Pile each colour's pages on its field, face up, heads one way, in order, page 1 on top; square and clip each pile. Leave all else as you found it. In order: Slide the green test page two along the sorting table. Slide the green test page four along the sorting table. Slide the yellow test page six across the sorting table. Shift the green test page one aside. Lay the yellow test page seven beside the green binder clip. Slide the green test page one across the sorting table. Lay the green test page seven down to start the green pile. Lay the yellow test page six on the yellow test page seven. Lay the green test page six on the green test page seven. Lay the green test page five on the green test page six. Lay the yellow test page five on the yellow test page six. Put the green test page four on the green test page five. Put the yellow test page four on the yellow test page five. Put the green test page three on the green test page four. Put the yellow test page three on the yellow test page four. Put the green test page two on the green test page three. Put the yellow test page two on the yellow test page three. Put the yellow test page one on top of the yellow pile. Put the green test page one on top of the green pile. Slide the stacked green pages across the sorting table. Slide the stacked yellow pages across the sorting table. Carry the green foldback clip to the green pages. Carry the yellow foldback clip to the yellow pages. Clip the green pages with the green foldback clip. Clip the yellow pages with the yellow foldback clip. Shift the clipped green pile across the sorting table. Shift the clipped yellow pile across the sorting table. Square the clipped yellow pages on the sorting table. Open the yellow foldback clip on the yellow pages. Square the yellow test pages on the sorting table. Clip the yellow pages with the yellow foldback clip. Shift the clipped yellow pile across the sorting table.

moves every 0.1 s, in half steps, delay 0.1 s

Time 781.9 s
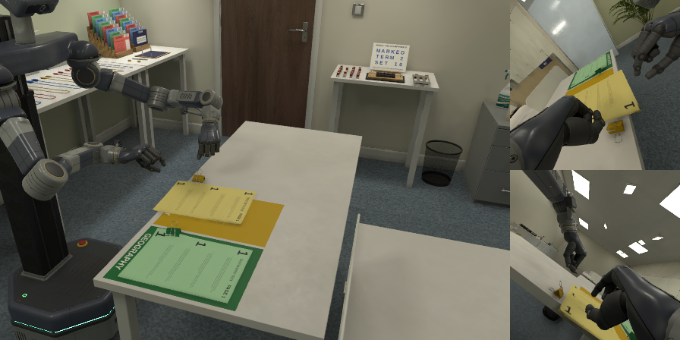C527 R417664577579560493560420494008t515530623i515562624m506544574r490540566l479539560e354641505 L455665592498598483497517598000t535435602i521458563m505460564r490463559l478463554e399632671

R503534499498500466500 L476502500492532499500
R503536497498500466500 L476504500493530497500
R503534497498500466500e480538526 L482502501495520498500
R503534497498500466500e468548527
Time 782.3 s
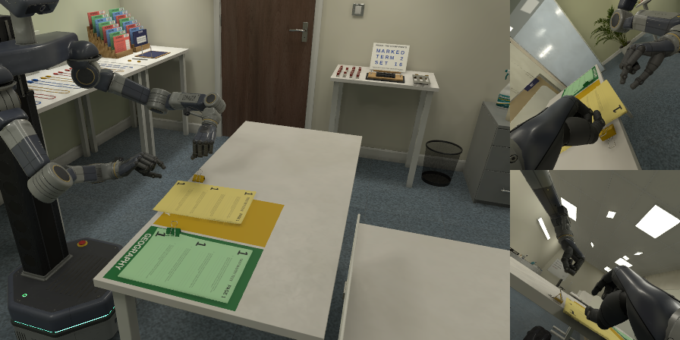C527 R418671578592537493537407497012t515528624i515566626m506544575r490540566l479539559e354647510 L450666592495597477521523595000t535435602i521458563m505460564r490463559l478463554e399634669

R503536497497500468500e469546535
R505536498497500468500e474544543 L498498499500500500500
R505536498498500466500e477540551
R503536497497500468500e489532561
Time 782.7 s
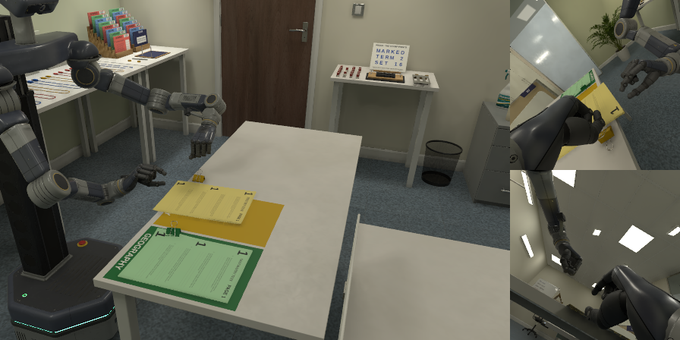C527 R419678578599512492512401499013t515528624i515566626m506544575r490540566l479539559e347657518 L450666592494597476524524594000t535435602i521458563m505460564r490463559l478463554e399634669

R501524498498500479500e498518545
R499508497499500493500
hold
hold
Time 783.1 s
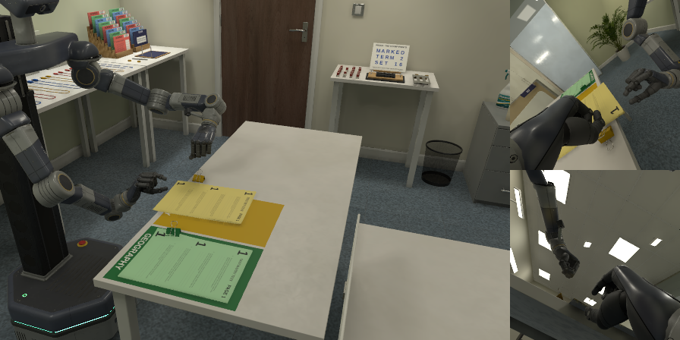C527 R420682578600496493496400500013t515527625i515566626m506544575r490540566l479539559e346662527 L450666592494597476524524594000t535435602i521458563m505460564r490463559l478463554e399634669

hold
hold
hold
R515498496 L498524499
R531498494 L498550499
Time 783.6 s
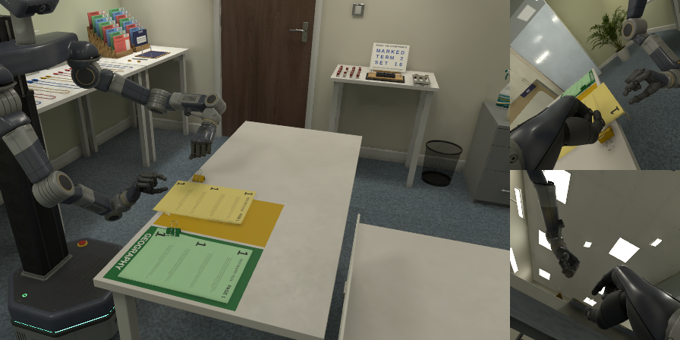C527 R420682577600497493497400501013t515527625i515566626m506544575r490540566l479539559e346662527 L450666592495597476524524594000t535435602i521458563m505460564r490463559l478463554e399634669

R536500492 L498560499e493516490
R535500491 L498554499500500500500e497510492
R535498491500502500500 L496530500e499508493
R533498490 L496508500500500500500
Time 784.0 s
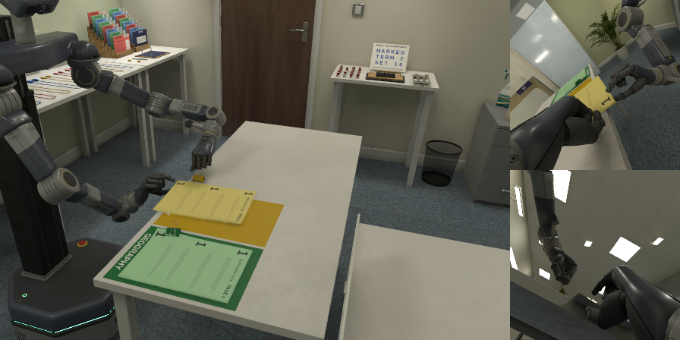C527 R429682576600496492496400501013t515527625i515566626m506544575r490540566l479539559e349660529 L450679592494597476524524594000t535435602i521458563m505460564r490463559l478463554e398637667

R518498493
hold
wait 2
Rt500506500i500494500
hold
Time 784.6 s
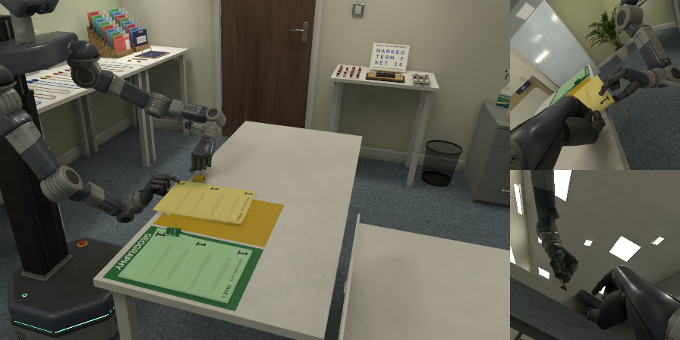C527 R432682575600497492497400501013t515527625i515566626m506544575r490540566l479539559e350659531 L450679592494597476524524594000t535435602i521458563m505460564r490463559l478463554e397638667

Rt500506500i500493500
Rt500505500i501493500
Rt500505500i501494500
Rt500505500i501493500
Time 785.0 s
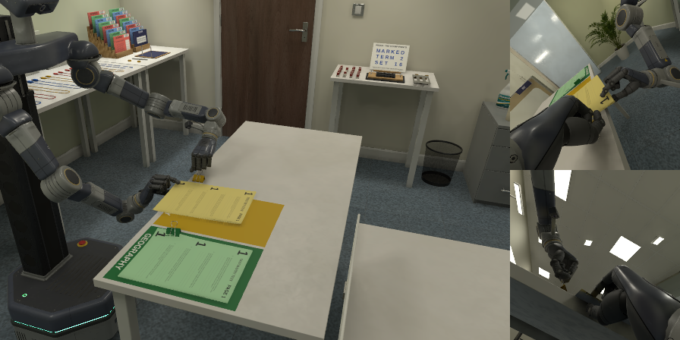C527 R432682575600497492497400501002t515534625i516559626m506544575r490540566l479539559e350659531 L450679592494597476524524594000t535435602i521458563m505460564r490463559l478463554e397638667

Rt500505500i501494500
Rt500505500i501493499
Rt500506500i501493498
Rt500508499
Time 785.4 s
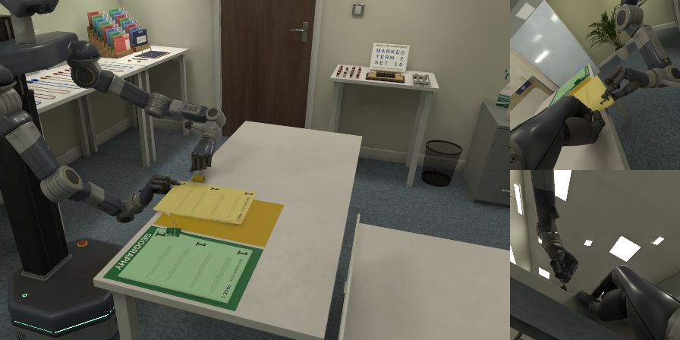C527 R432682575600497492497400501000t515538625i517553626m506544575r490540566l479539559e350659531 L450679592494597476524524594000t535435602i521458563m505460564r490463559l478463554e397638667

Rt501506498i501495498
Rt501512496i502488496m500500498r500500498l500500499
Rt502518493i503481493m500500497r500500497l500500497
R498498499501500498500t502521492i504478491m500500497
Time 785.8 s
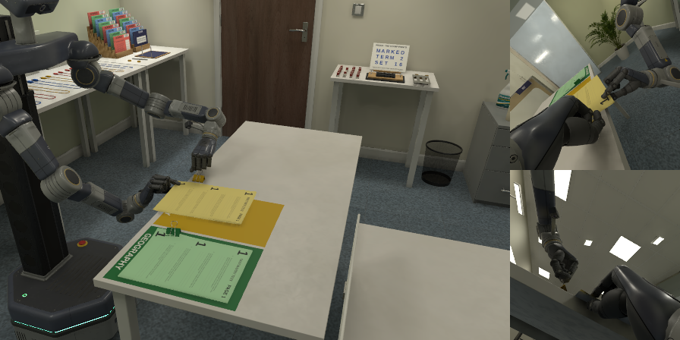C527 R432682575600497492497400501000t515539625i517554626m506544574r490540566l479539559e350659531 L450679592494597476524524594000t535435602i521458563m505460564r490463559l478463554e397638667

R498498499503500493500m500500497r500500497l501500497 L498506499
R498498499506498485500m500500497r500500497l501501497 L498514499
R498496499509498480500m500500497 L498520499
R496496498511500481500m500500497r500500497l500500498 L497526501m500500501
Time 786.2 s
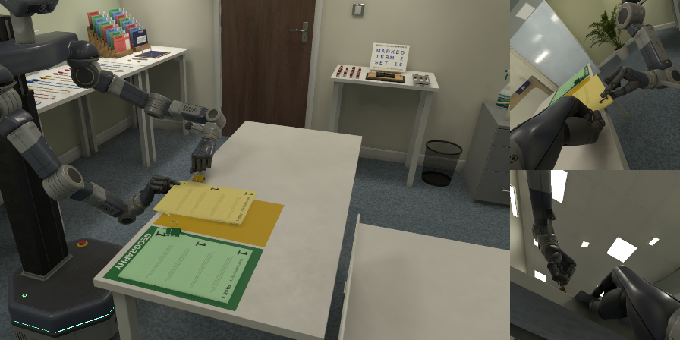C527 R432682575599491492491400498000t515539625i516553626m506544570r490540562l479539555e351660535 L450680592494597476524525594000t535435602i521458563m505460563r490463559l478463554e397638666

R497498501506500487500m500500497r500500497l500500498 L497534501
R500500500502500495500m500500497l500500498 L498542504
Rm500500497r499501498l500501498 L498550504
Rm500500497 L497552501
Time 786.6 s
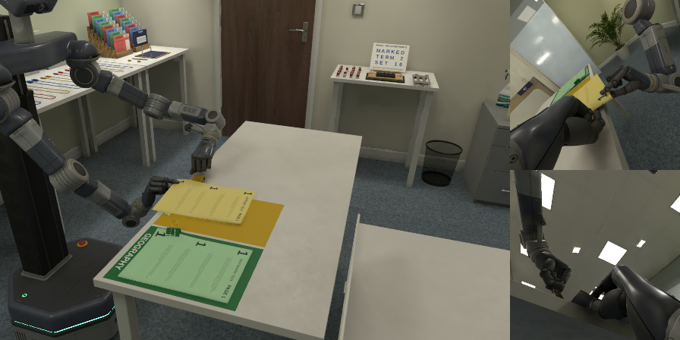C527 R432681575598481492481402493000t515539625i516553626m506544566r491540559l479540553e351660545 L450681592495597475525526593000t535435602i521458563m505459560r490463559l478463554e397639666

Rm500501498r500501499l500501499 L496548500m500500507
Rm500501498r500501499l500501499
Lm500500509
Rr500501499
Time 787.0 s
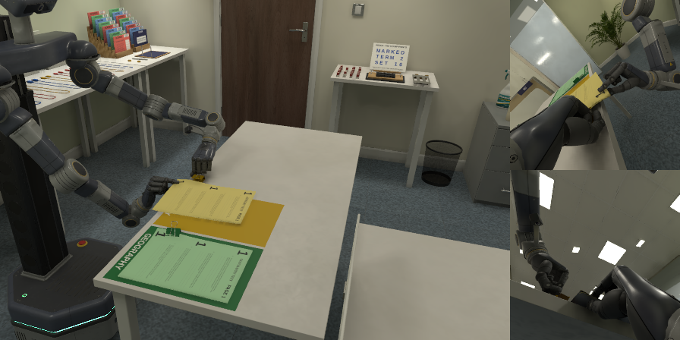C527 R432681575598481492481402493000t515539625i516553626m506545563r490541557l479541551e351660545 L450683592496597474525526593000t535435602i521458563m505459558r490463559l478463554e396640665

Rr500501499 Lm500500510
Lm500500511
Rr499502499
Lm500501510
Lm500501511
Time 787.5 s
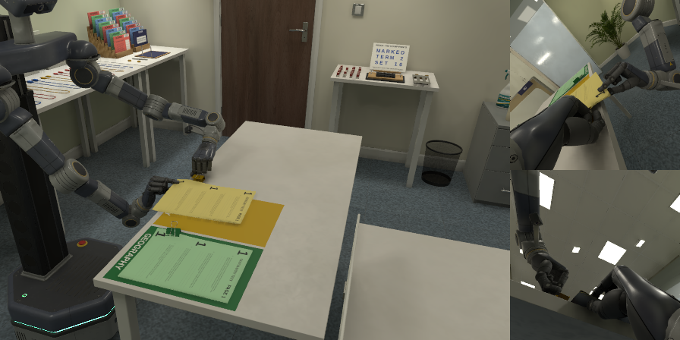C527 R432681575598481492481402493000t515539625i516553626m506545563r490542556l478541551e351660545 L450683592496597474524526593000t535435602i521458563m505459560r490463559l478463554e396640666

R501500498 Lm500501512
Lm500500512
Lm500499512
Lm500499512
